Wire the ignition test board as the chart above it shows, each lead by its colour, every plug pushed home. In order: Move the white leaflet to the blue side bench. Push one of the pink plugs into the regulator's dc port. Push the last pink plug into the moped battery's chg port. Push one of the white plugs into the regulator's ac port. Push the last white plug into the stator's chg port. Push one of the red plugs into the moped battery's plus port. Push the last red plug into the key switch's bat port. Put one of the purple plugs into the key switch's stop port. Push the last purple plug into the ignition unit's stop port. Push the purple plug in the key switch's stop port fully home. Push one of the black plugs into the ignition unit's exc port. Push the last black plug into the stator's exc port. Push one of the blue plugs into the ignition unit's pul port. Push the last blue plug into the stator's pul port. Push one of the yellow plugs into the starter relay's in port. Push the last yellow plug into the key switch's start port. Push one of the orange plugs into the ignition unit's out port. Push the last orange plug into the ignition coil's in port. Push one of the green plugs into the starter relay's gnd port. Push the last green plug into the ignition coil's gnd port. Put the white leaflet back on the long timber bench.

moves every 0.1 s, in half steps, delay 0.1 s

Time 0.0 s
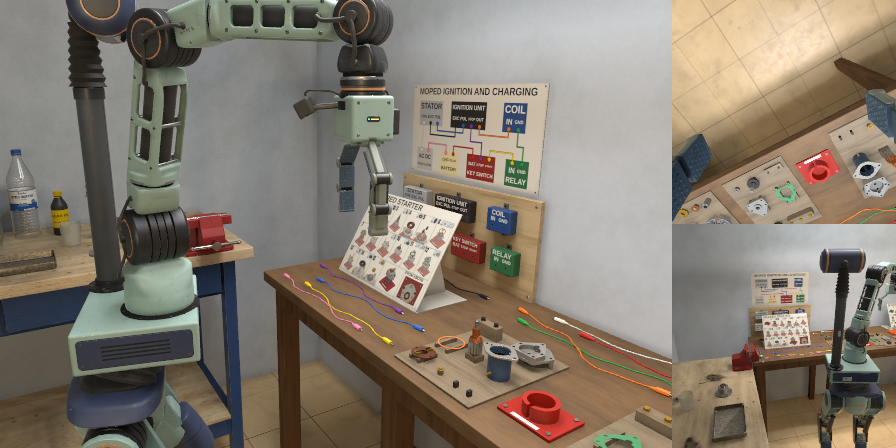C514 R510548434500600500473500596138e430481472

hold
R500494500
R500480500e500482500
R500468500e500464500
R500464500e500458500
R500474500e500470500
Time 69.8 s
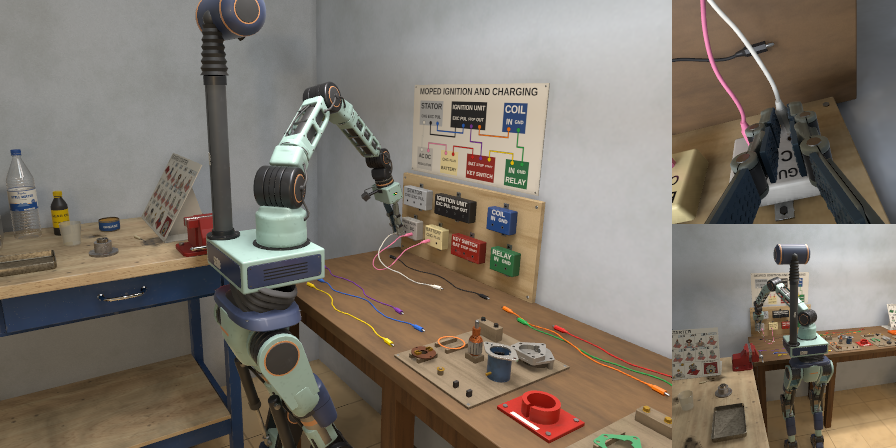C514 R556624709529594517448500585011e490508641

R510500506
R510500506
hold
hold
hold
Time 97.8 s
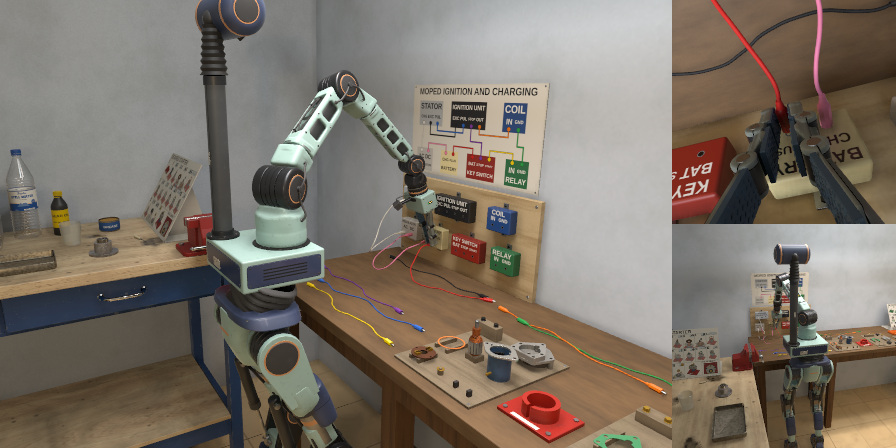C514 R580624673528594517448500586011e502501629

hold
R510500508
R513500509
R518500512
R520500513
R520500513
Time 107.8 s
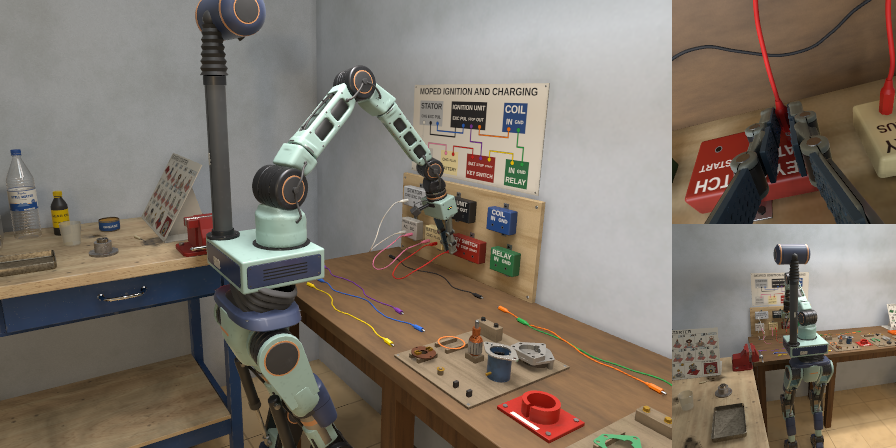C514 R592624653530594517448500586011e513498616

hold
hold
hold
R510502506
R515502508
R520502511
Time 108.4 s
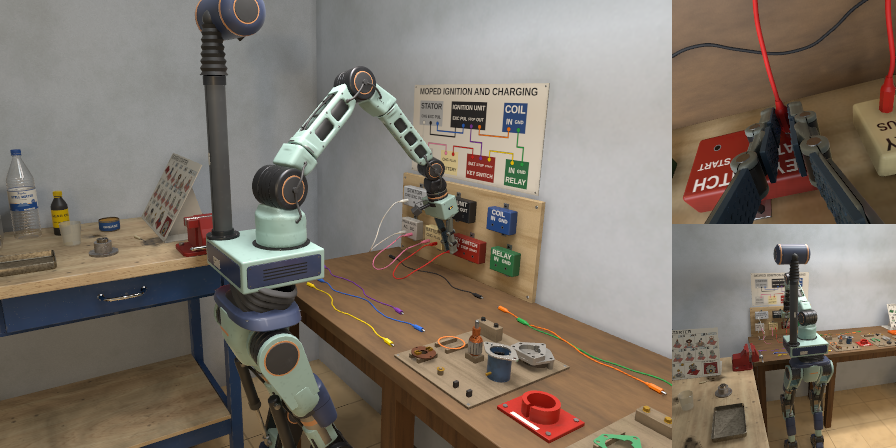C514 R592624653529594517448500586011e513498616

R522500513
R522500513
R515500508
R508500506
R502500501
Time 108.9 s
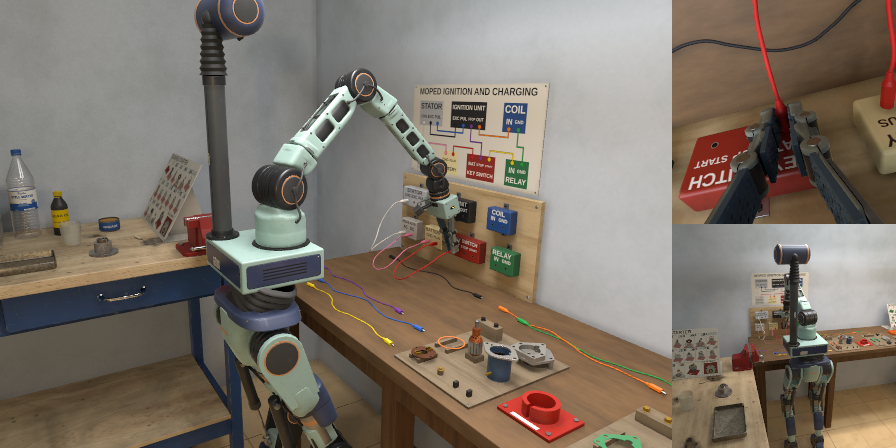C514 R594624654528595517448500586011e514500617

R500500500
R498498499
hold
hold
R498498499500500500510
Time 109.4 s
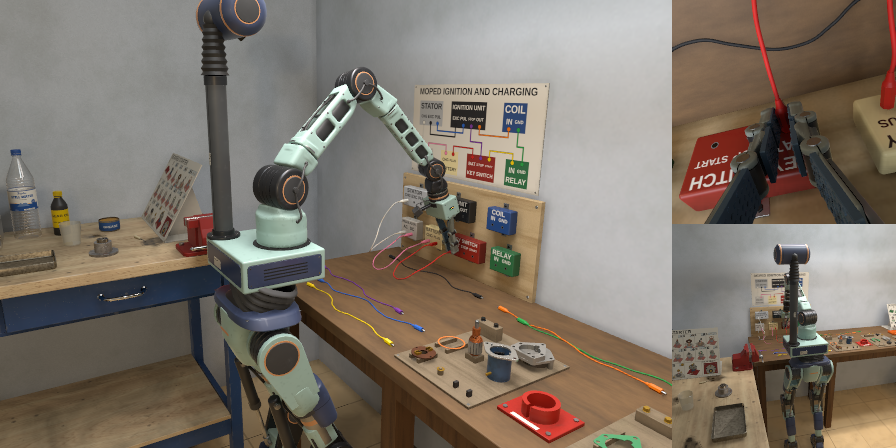C514 R594624654530594517448501586011e513499616

hold
hold
hold
R499498498
R492476492
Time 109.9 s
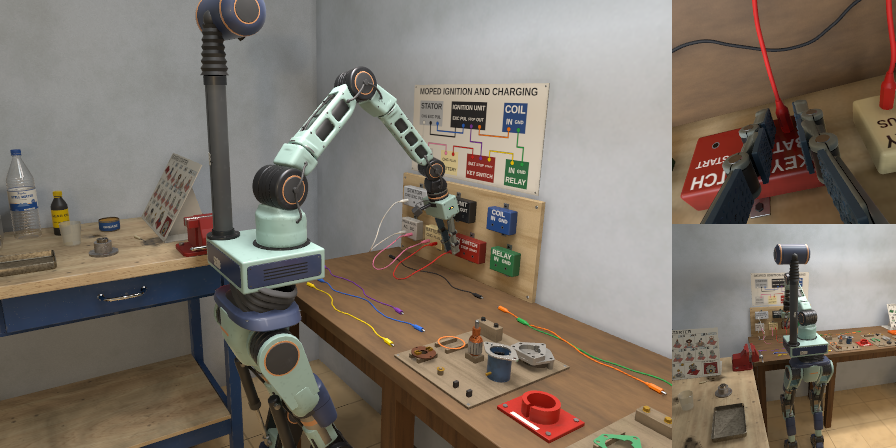C514 R593624653530594517448501586022e513498616

R488454485500506500500
R504456470500526500500
R521478457501544502500
R504500439500556500500
R469512424500560500500
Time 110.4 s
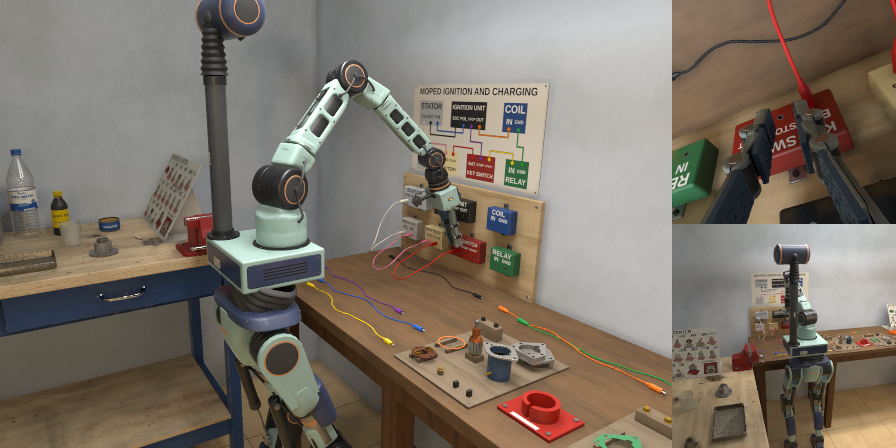C514 R594616645533594511470500595021e507494616

R439514415499558498500
R427516408498558501500
R420516406498558501500e438494530
R418516406498558501500e440498529
R417514409498556501500e447500527
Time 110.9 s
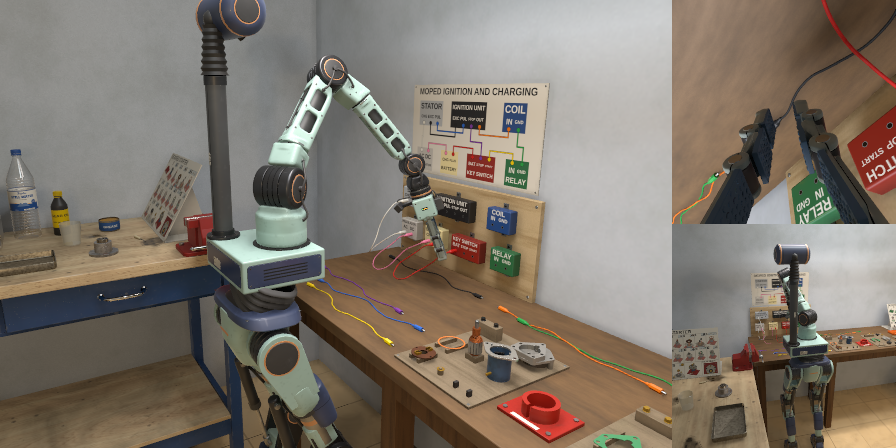C514 R577620621534594492524499597021e494492623

R419514410498556501500e455502525
R419516408498558501500e463506523
R419516408498558501500e470510521
R419516410499554502500e478510518
R426514419499550502500
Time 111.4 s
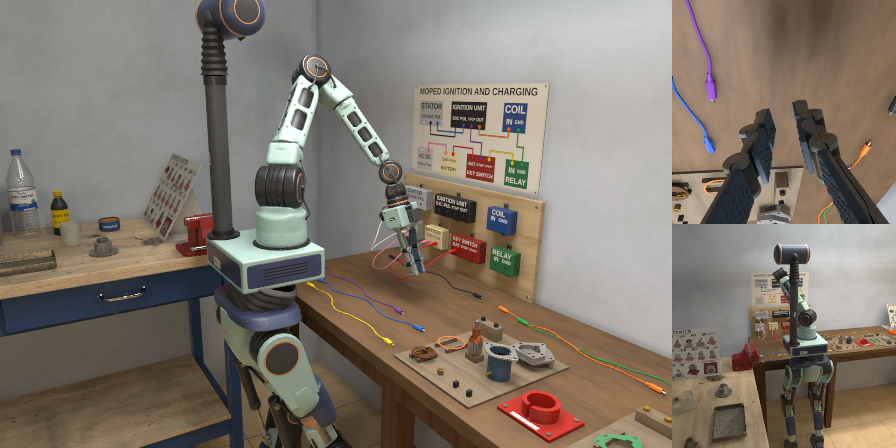C514 R555624597525594477570499572021e483491627

R443512435498540501500
R458508453498530501500
R477504475
hold
hold
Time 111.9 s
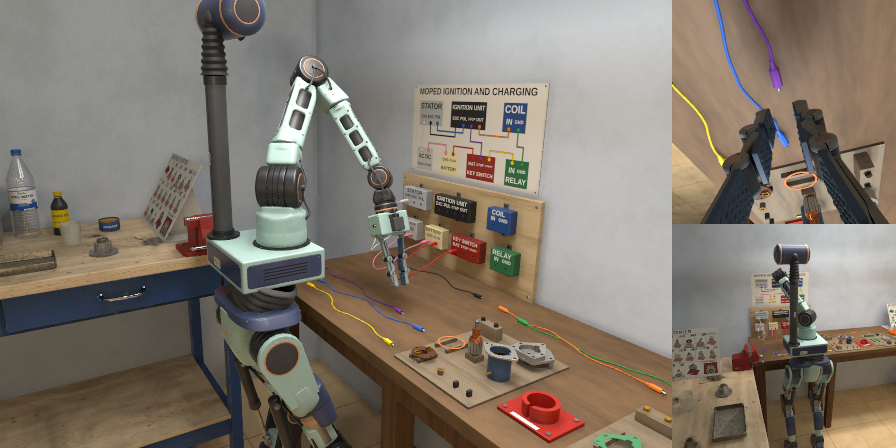C514 R543626584518594471587499550021e481492629

hold
R500518500500502500500
R500540500500504500500
R500560500500504500500
R499568502500504500500
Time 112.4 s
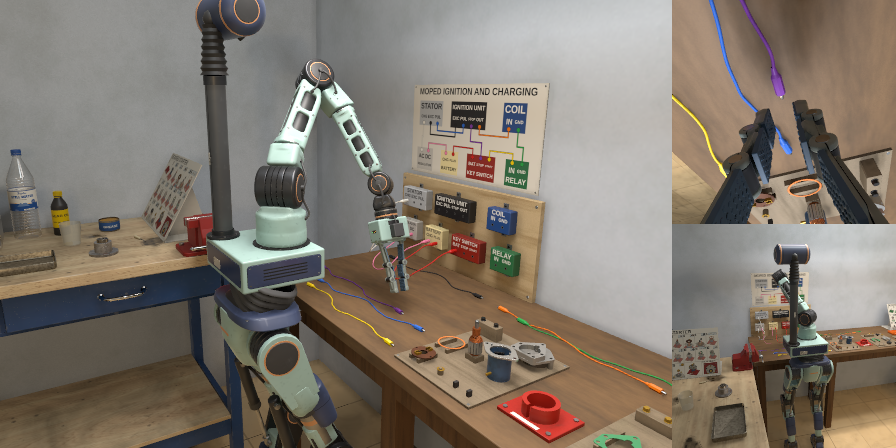C514 R543632584517594470587500549021e485494630

R498560501
R500544500
R500528500
R499518502502502501500
R501510502
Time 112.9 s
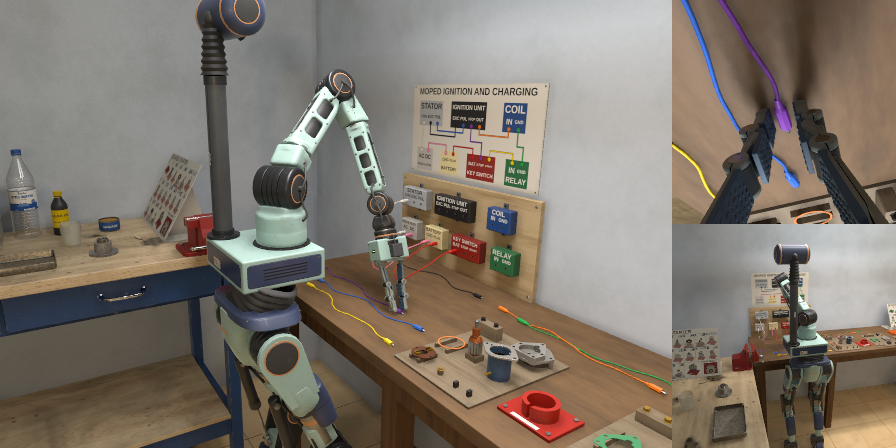C514 R543644584516594469588500547021e499501630

hold
R501506502500498500490
R501506502500498500490
R501506502500500500490
R500506500500500500485
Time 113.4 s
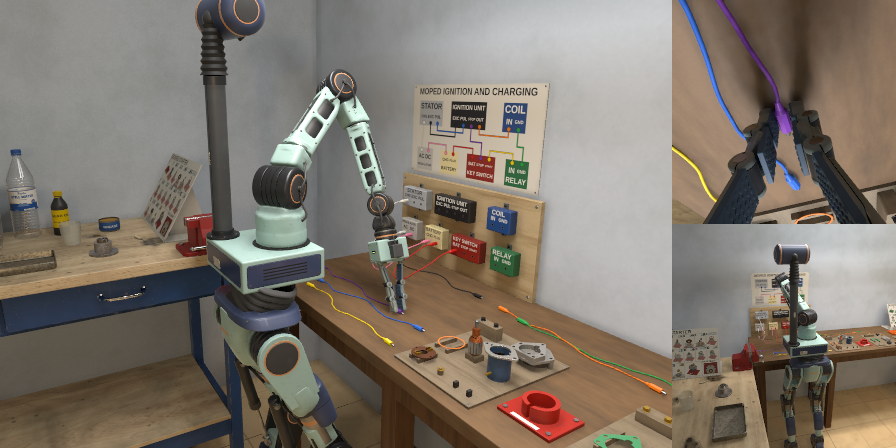C514 R543645584516594470588500547012e500501630

hold
hold
hold
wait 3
R507474502500498500500
R516442506500494500500
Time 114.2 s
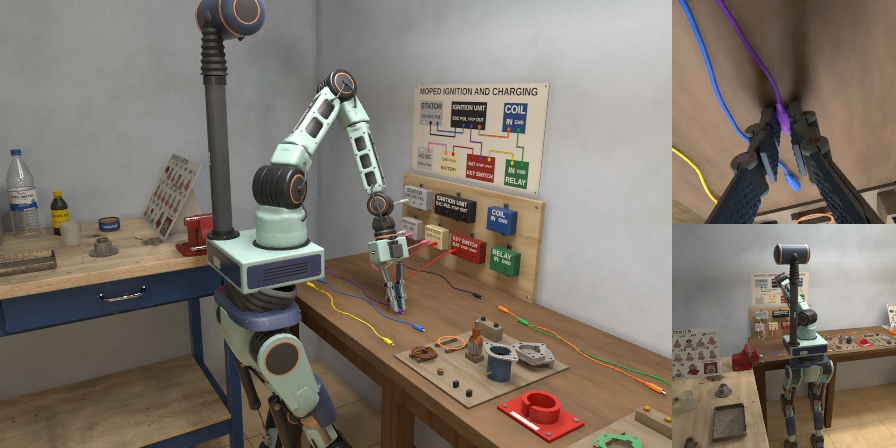C514 R543645584516594470588500547011e500501630

R544424515500480500500
R576426527498466501500
R601436537498456501500
R612450540498450501500
R617458541499446498500
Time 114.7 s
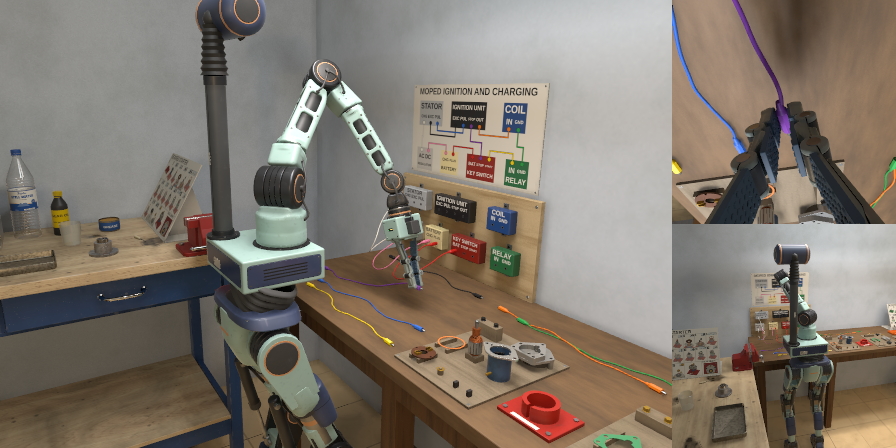C514 R557628590522594474575500566011e490494627

R613462542499444498500
R605464552501440498500
R590470564502438499500
R564482576502436499500
R538494585502434499500
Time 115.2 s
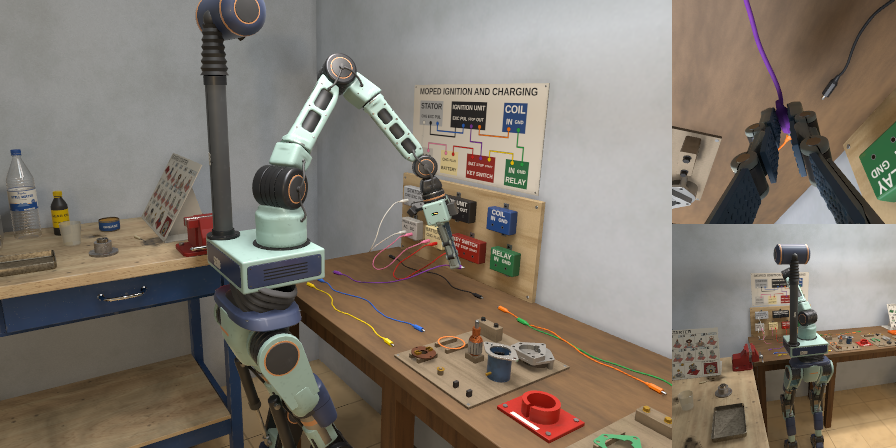C514 R586618603532594489531501595011e501491616

R512504596502434499500
R495510603502436499500
R484514602502438499500
R482516594502442499500
R483514575502454501500
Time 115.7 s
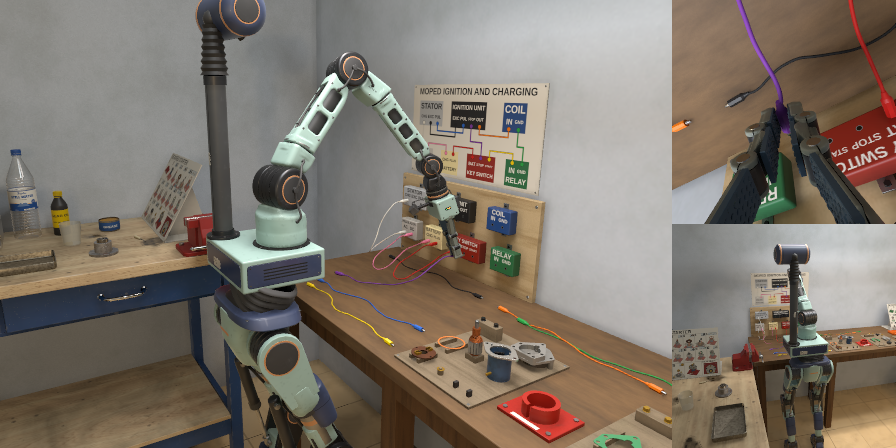C514 R590619628533594509472501596011e508490608

R488510555502468501500e515506494
R493504529502482499500
R496502509
hold
hold
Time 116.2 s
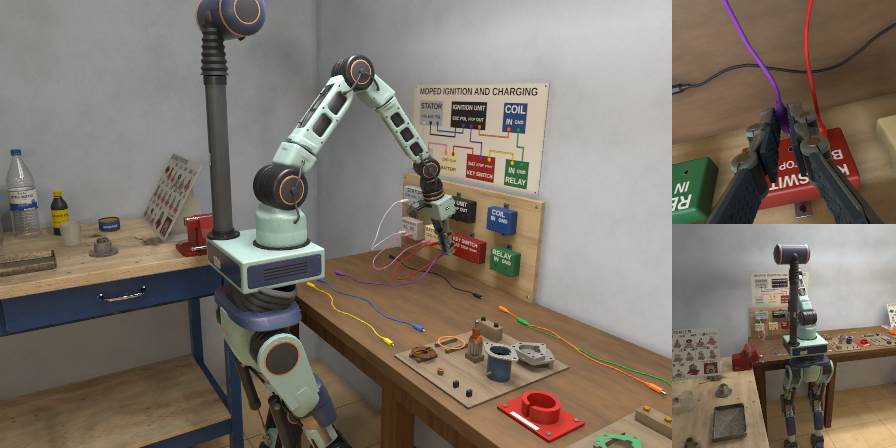C514 R587621640530594518448500585011e511491606

R511506503
R524514506
R530516511
R528510513
R524504510500500500500
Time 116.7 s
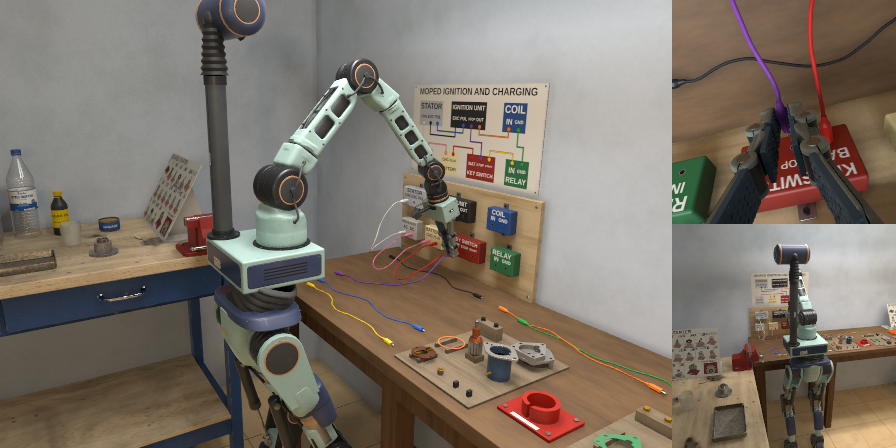C514 R591623641530594518448500586011e514494607

R519500509
R515500508
R513500509
R515500508
R517500510
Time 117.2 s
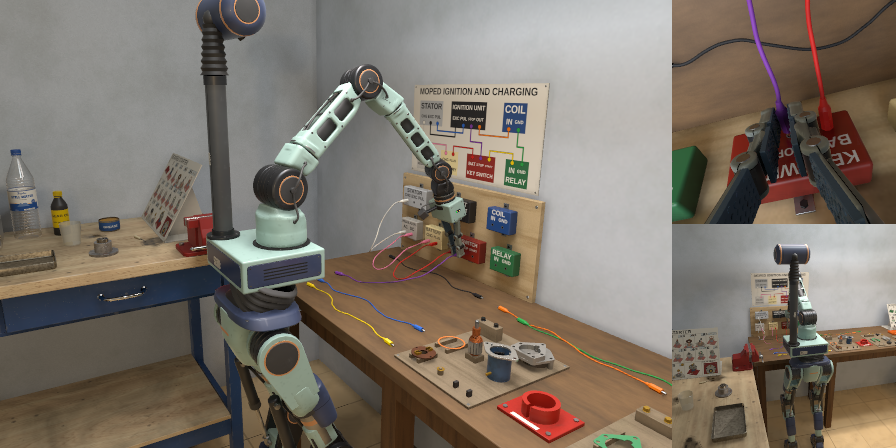C514 R596624644529594518448500585011e517497609

R520500511
R522500513
hold
hold
R512498507
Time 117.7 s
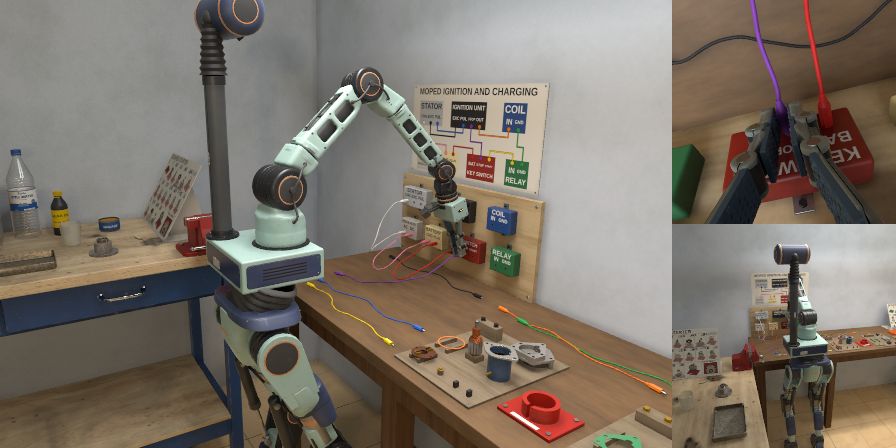C514 R597624645527595517448500585011e518499611

R507498504
R502498499
R499498498
hold
hold
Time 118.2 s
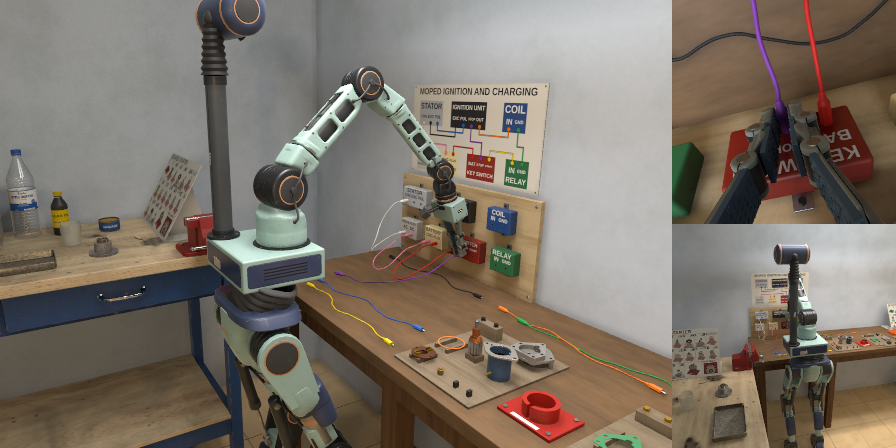C514 R598624645529594518448500585011e518498610

R500498500500500500510
hold
hold
hold
R496496499
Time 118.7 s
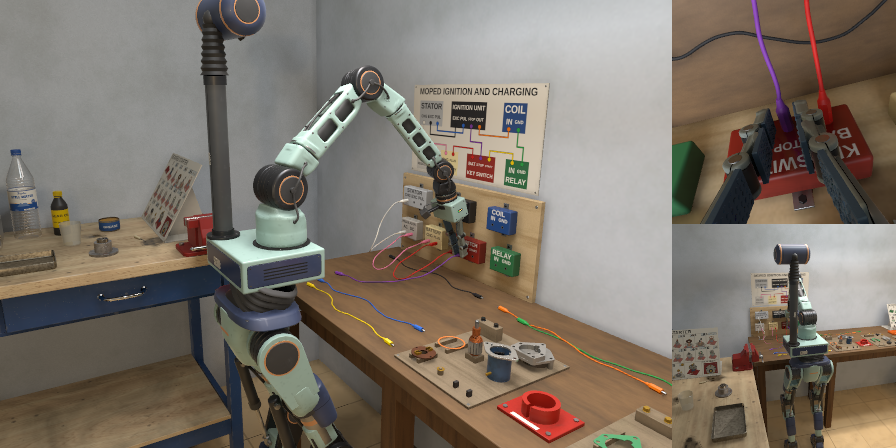C514 R598624645529594518448500585021e518498610

R486476494
R471452493500496500500
R444440509500478500500
R419446528499460502500
R406470534497448503500
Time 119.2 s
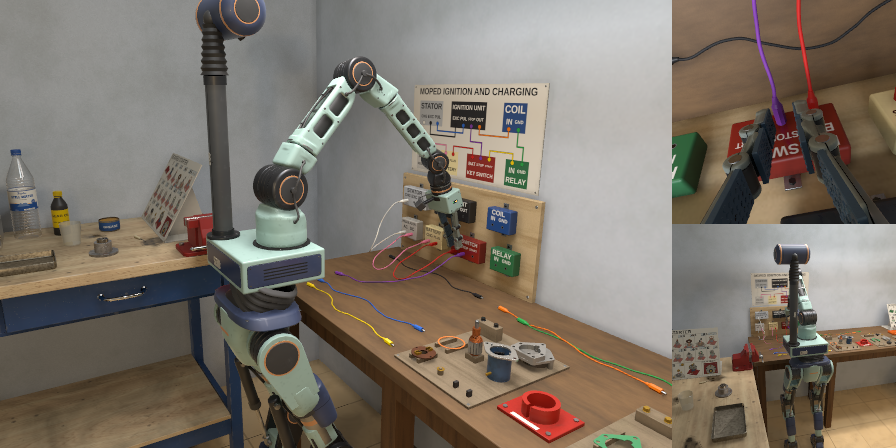C514 R593617644529594519445500584021e511491606

R401496533497440503500
R401512523499436502500
R400518515499436502500
R399520511499436502500
R399522509497436503500
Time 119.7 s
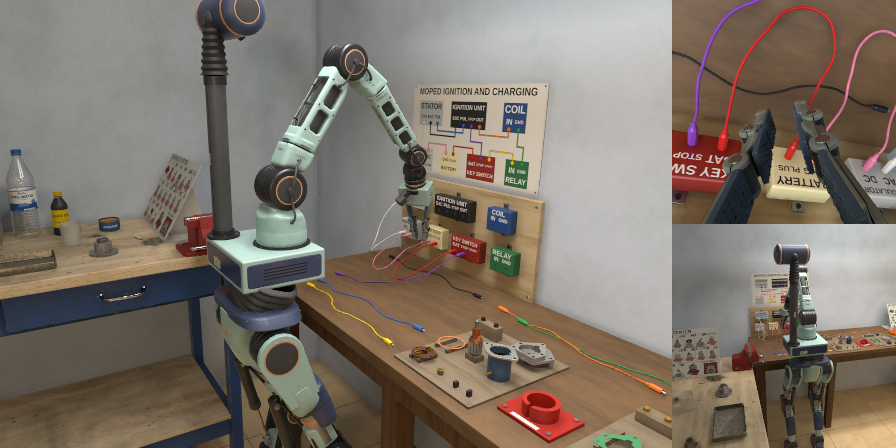C514 R567613652516594529411501545021e506484596

R400522507497438503500
R398524507497436503500
R400522507499438502500e504502499
R400522507499438502500
R400520507498438501500
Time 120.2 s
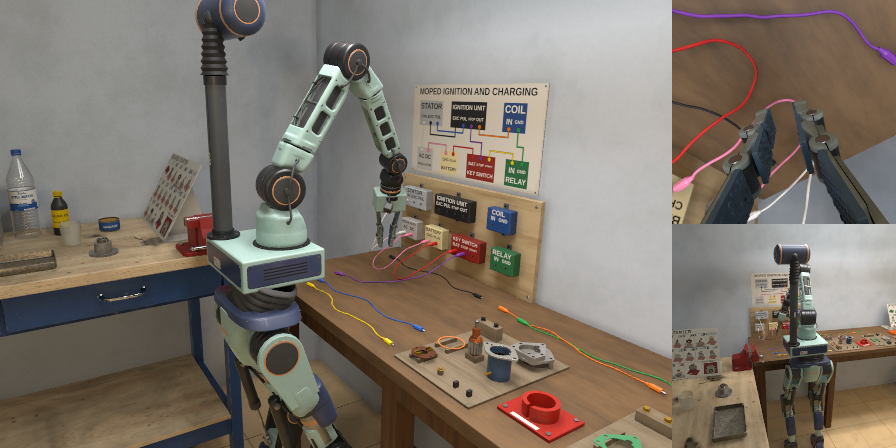C514 R537619654495595530402501481021e507483592

R402522506498438501500
R404520505498440501500
R412518505498444501500
R430514503498456501500
R449512502498468501500
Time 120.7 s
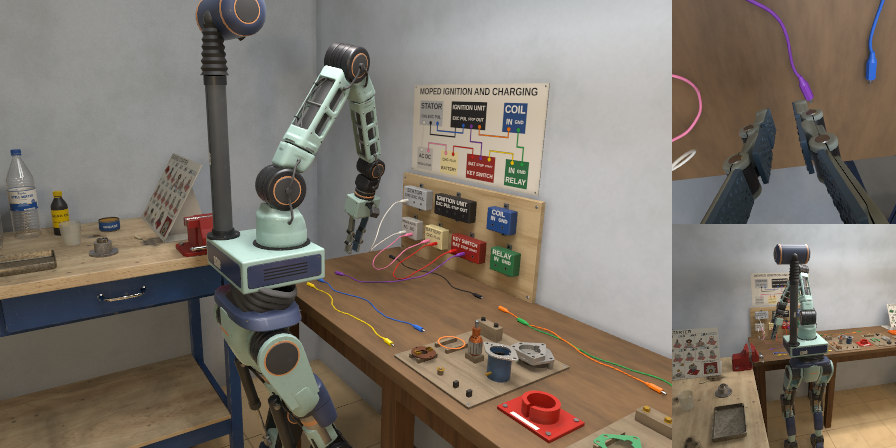C514 R511625656481596521427500432021e507484596

R473506501500484500500
hold
hold
hold
R500500500
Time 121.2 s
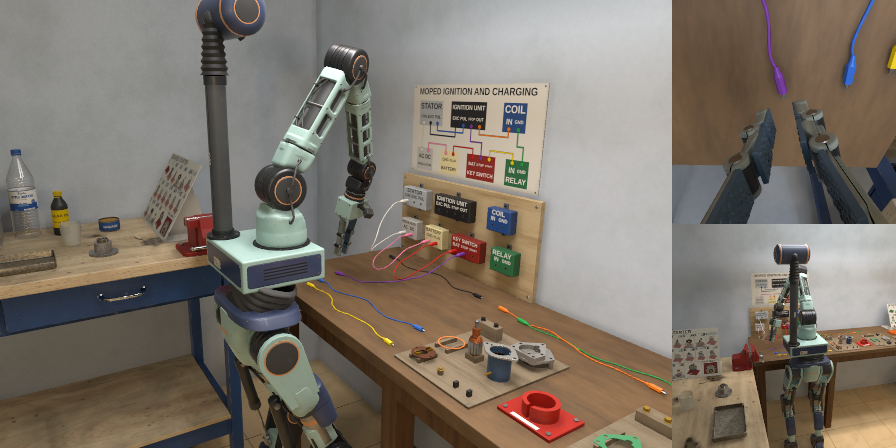C514 R504626656478596517438500421021e507485598

hold
R500510500
R498526501
R498548501
R498564499500502500500
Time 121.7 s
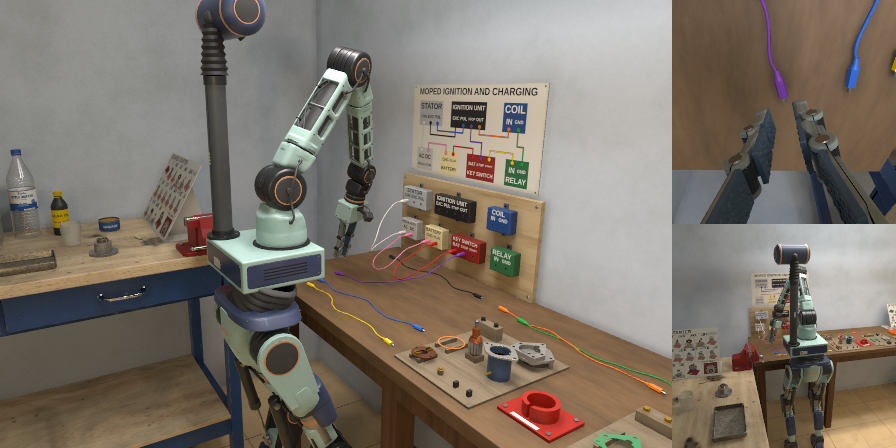C514 R504630656478596517438500422021e509486599

R498566501
R500552500
R500536500
R500524500
R500514500
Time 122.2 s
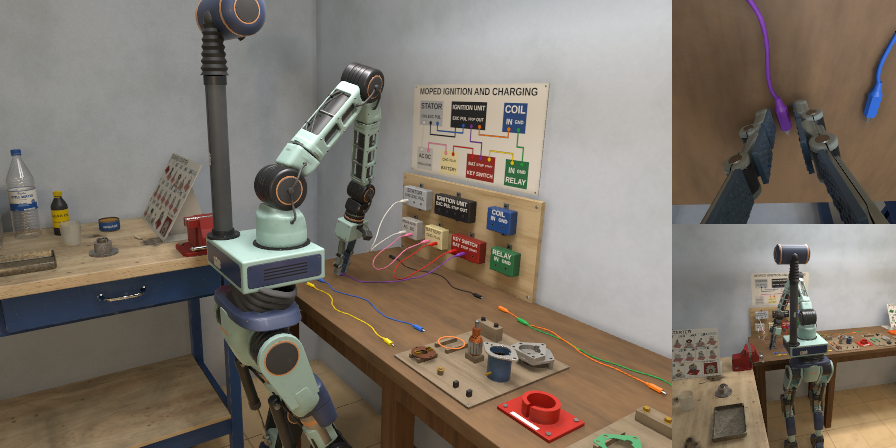C514 R504644656478596517437500422021e518496607

R500506500
R500506500500502500490
R500506500500502500490
R500506500500500500490
R500504500500500500488
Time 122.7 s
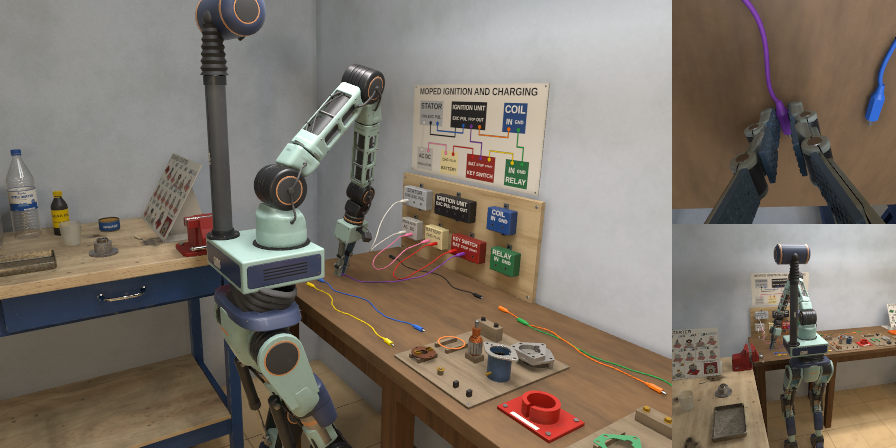C514 R504645656479596518437500422012e518497608

hold
hold
hold
hold
R502474501
R511444501500504500500
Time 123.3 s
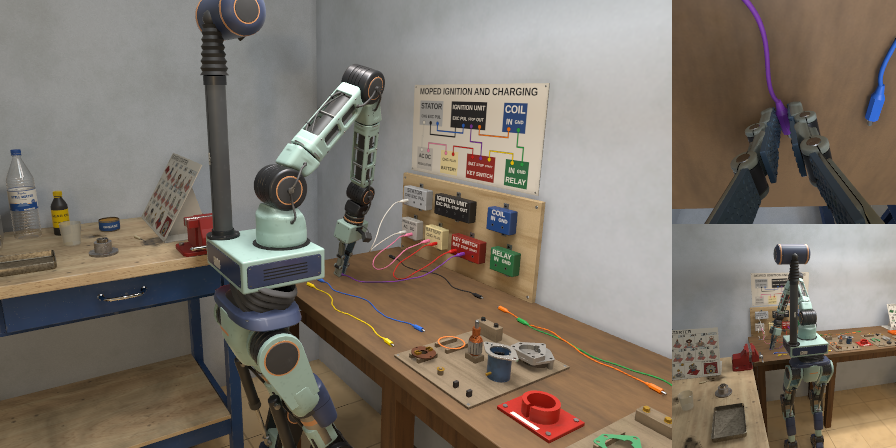C514 R504645656479596518437500422011e518497608

R535418499500516500500
R563408497498528501500e453446442
R590416496499544502500e458456451
R603434497501556502500e472472464
R601448497500562500500e477480475
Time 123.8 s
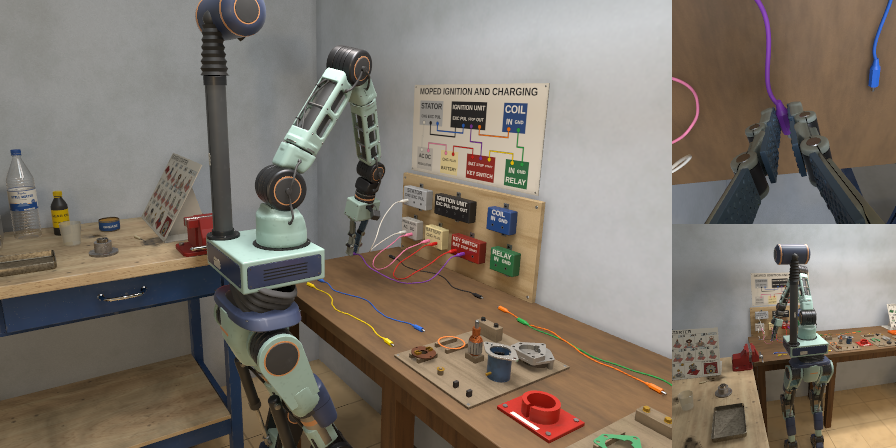C514 R516625655483596521422500437011e508485596

R595452497499564498500
R586454497499566498500
R582458498500564500500
R582458496500564500500
R582458496499566498500
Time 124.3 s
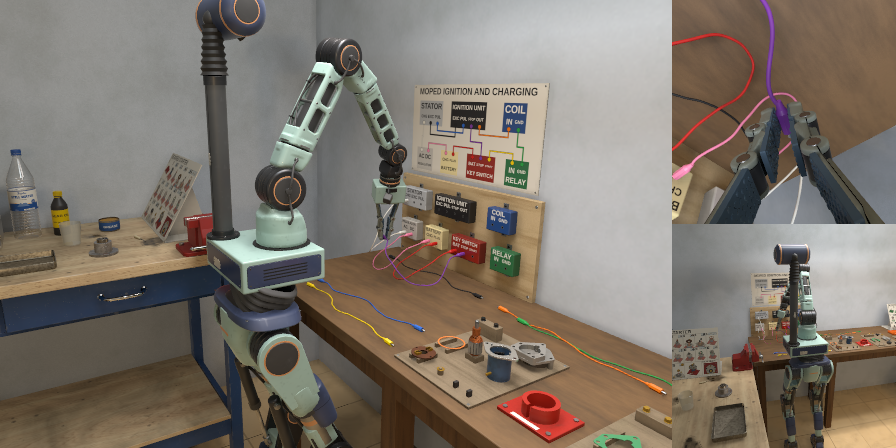C514 R541612655497596527400499492011e501481592

R580458497499566498500
R578460495499564498500
R579460495499564498500
R579458495499564498500
R577460493500562500500
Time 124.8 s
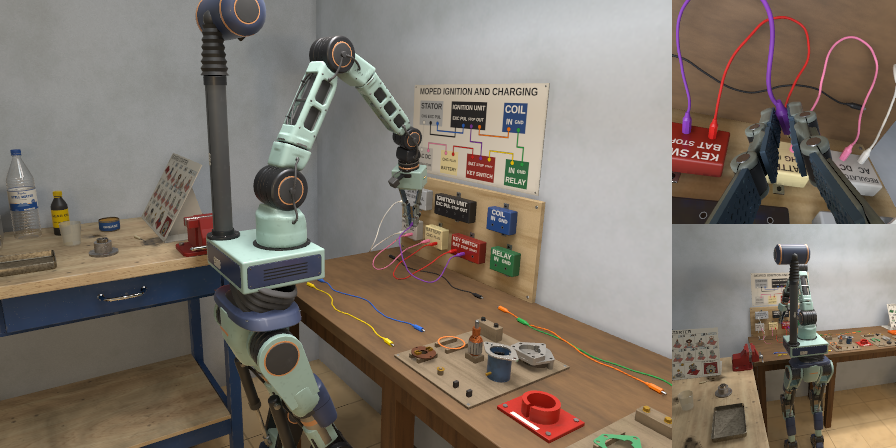C514 R563600653513596524414500550011e497480595

R571464495500558500500
R557472495499546498500
R539480498499534498500
R520488499499518498500
hold
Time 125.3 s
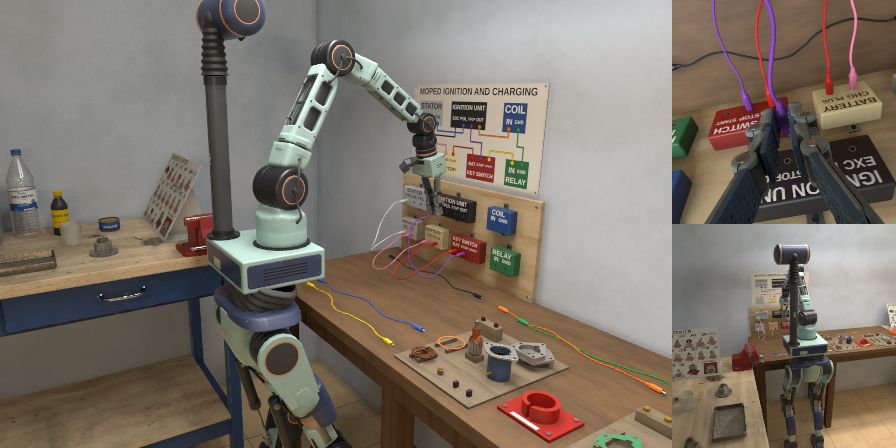C514 R580592652523596515446500584011e498482602

hold
R500500500
hold
R502500501
R513506503
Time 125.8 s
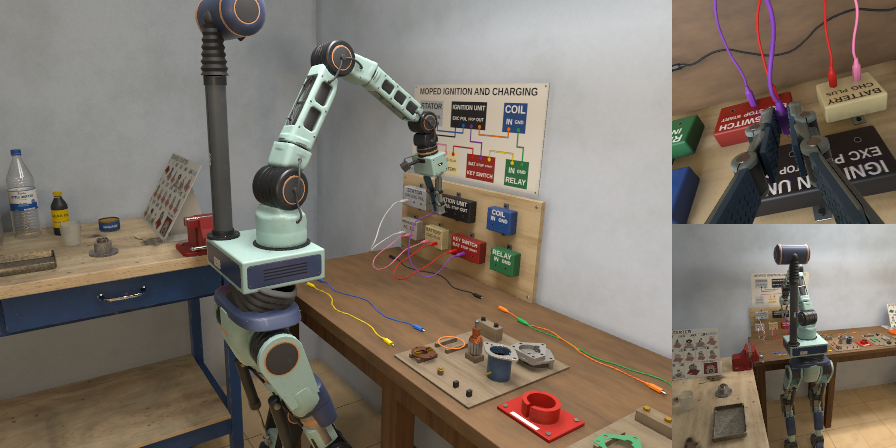C514 R580591652524596514448500585011e498482602

R524512506
R530514511
R530510512
R524504512
R517500510
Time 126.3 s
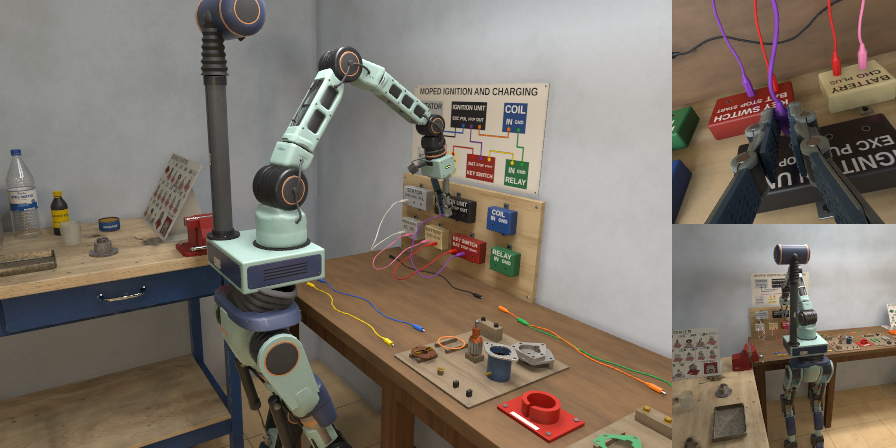C514 R587594654523596514448500585011e503486605

R513500509
R513500509
R515500508
R517500510
R520500511
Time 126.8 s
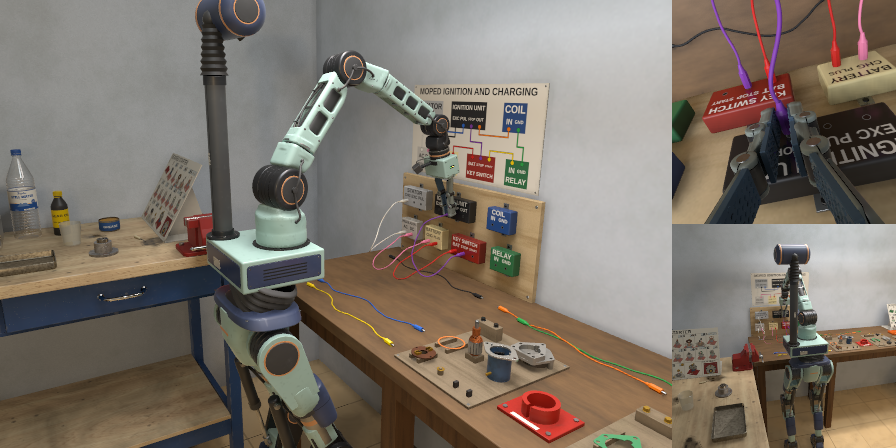C514 R590594656523596513448500585011e506488607

R522500513
R520498513
R512498507
R507498504
R500498500
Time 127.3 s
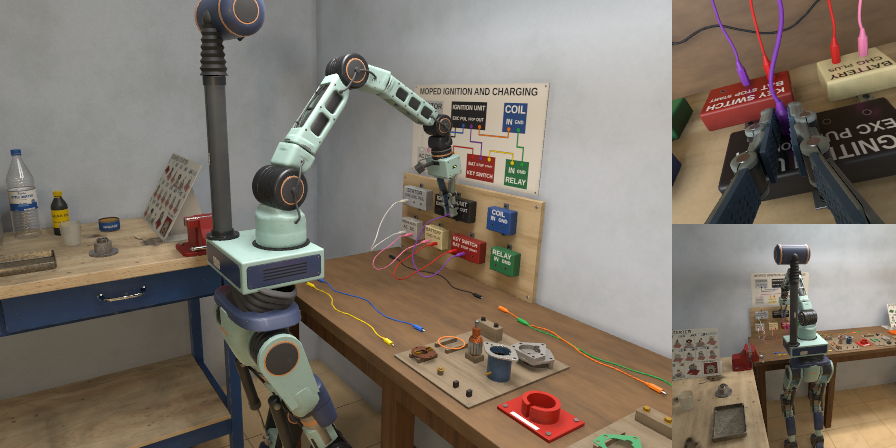C514 R592594657522597513448500585011e508490608

R498498499
R495496497
hold
hold
R495496497500500500510
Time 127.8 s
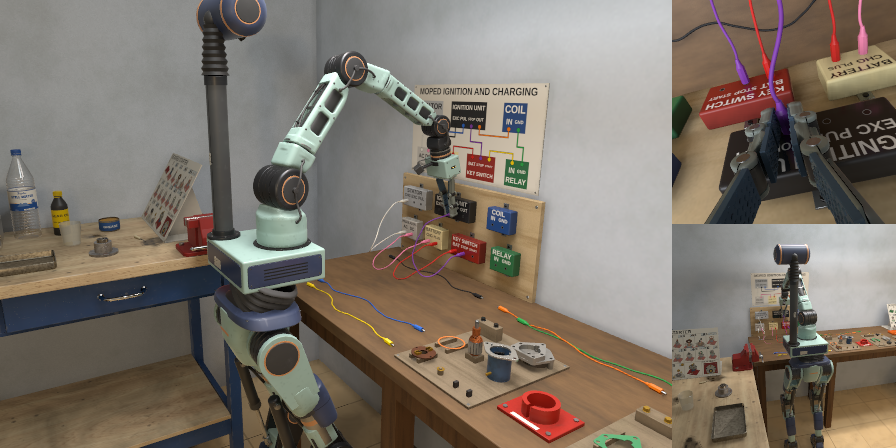C514 R592594657524596514448500585011e506489607

hold
R498498499
hold
R495488495
R484462488
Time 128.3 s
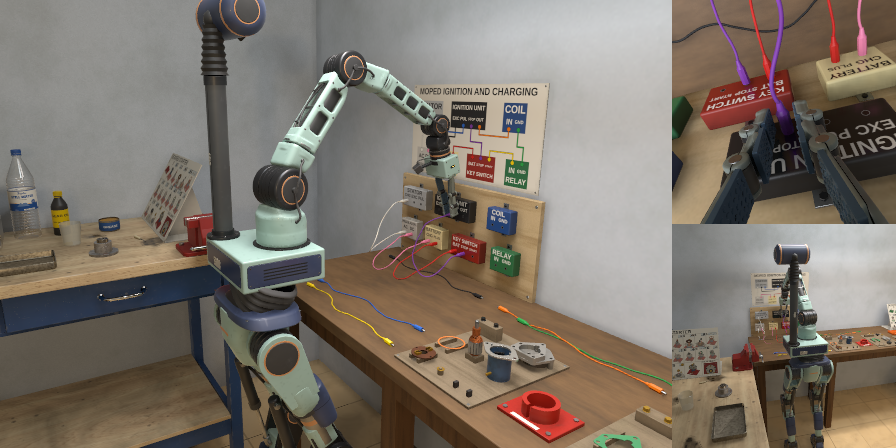C514 R591593657524596514448500585021e506488607

R487450468501500498500
R503458443505500495500
R516504438504500493500
R517564450505500495500
R513606472503500497500
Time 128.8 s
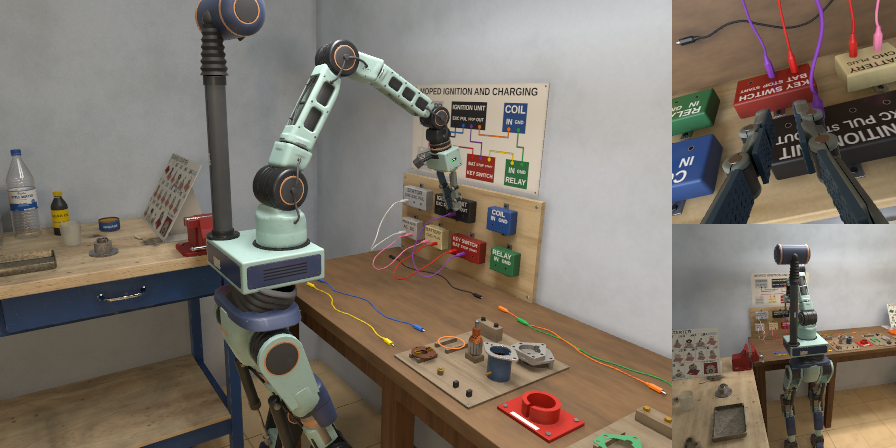C514 R591588645528594517448500585021e501482599

R508618485
R502602493499500498500
R499576498
R498546501
R500520500
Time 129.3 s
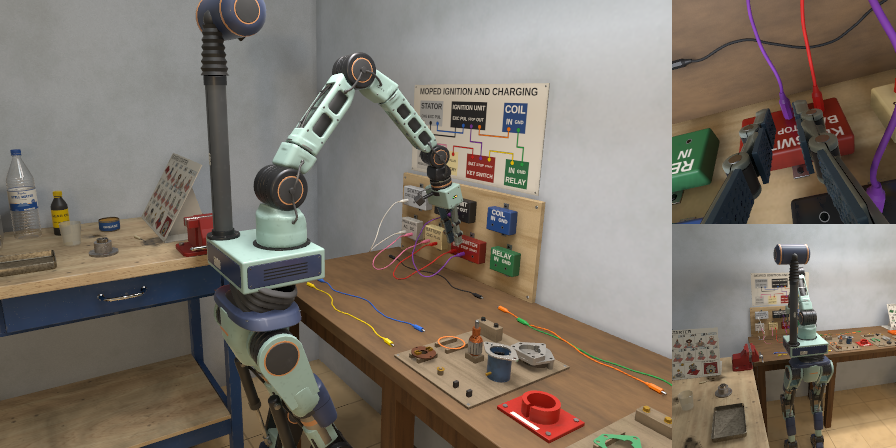C514 R592614642529594518448500585021e512489602

hold
hold
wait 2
R505506503
R507514504
R512522507
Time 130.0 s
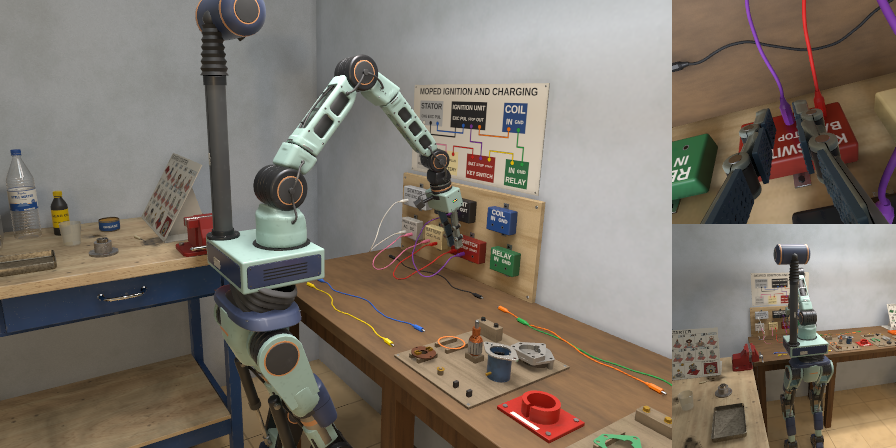C514 R593616642529594518448500586021e513491603

R515526510
R515528510
R515526508
R510520508
R505514505
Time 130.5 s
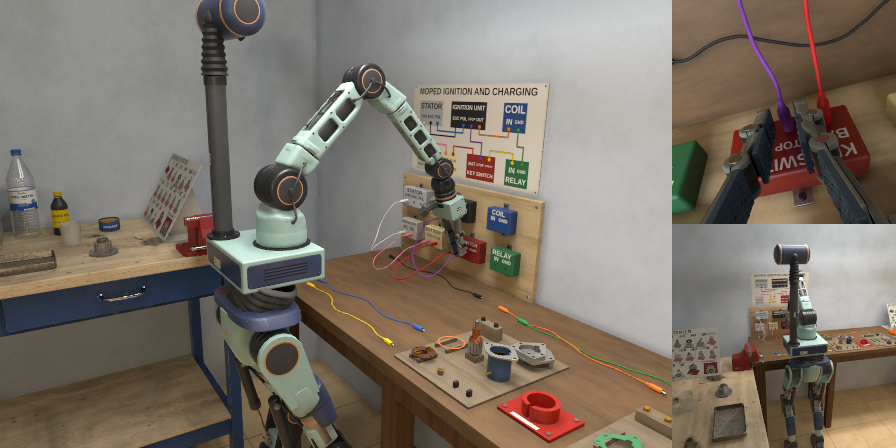C514 R597623644529594518448500586021e518496606

R503506503
hold
hold
R500500500500500500479
hold
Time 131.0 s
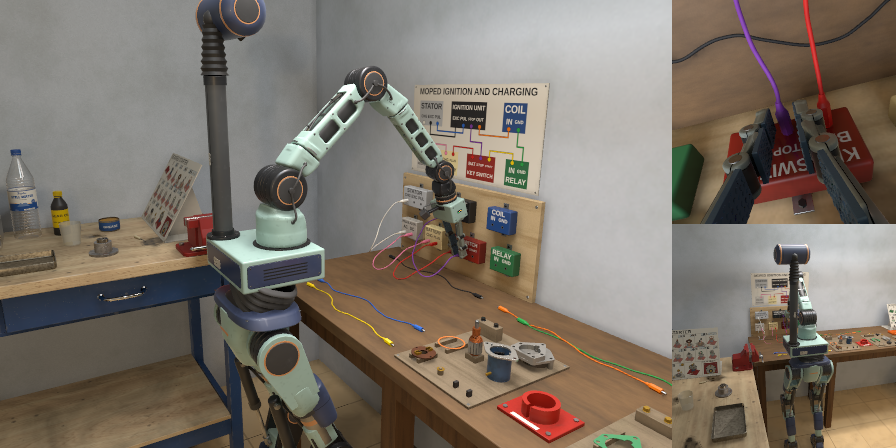C514 R597624645529594518448500586021e520498606

hold
hold
hold
hold
R502500501
R505500503
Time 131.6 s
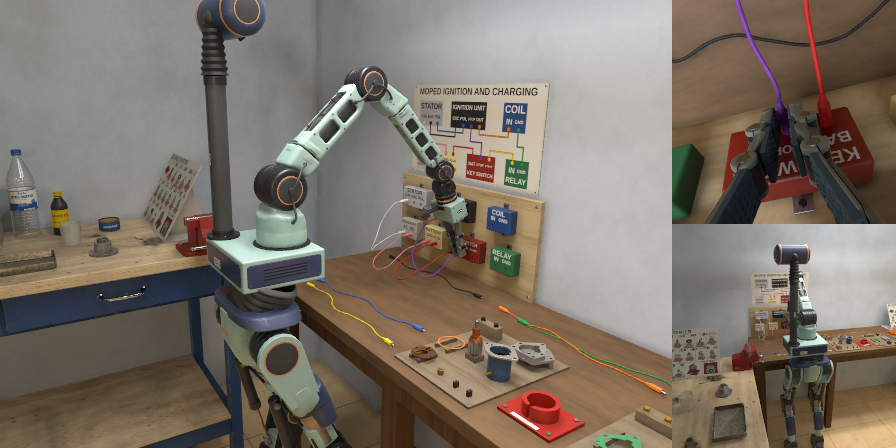C514 R598624645529594518448500586011e520498606

R510500508
R515500510
R515500510
R512500507
R507500504
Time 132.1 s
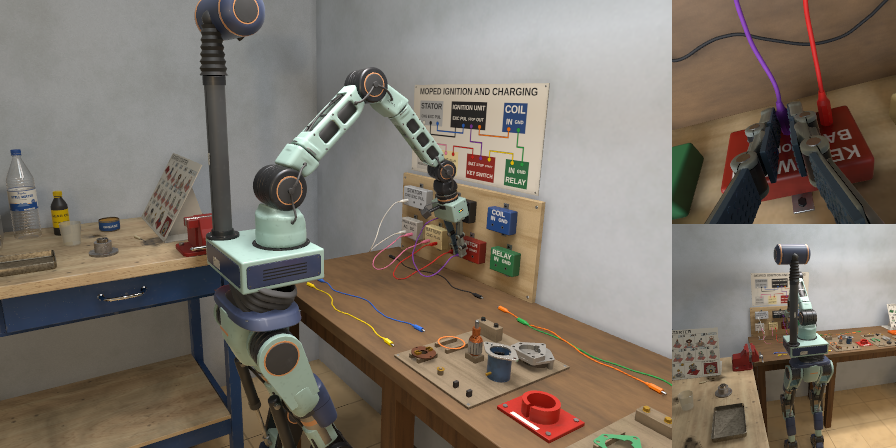C514 R598624645528595517448500586011e520499607

R500500500
R498500499
R495500497
hold
hold
